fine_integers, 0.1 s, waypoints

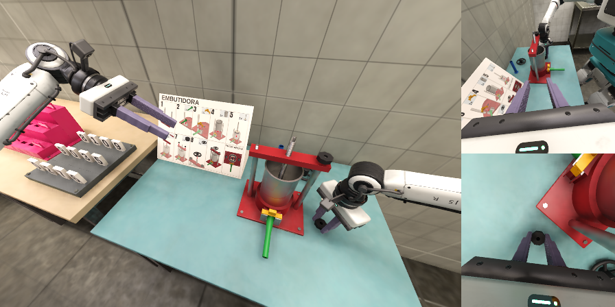R 385 -306 16, 0 0 -100, 96 27 0, 34. L 499 182 328, -7 -82 -57, -100 9 0, 45. Base. Camera 153 2 561, 73 2 -68, 3 -100 0
38504,-30642,1624,18915,25035,-2,3352,49893,18187,32768,15598,-16974,8102,4510,0,0,0

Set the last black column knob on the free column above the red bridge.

38197,-30874,4174,18917,25036,2,0,49892,18187,32762,15668,-17057,7982,4510,-14,7,0
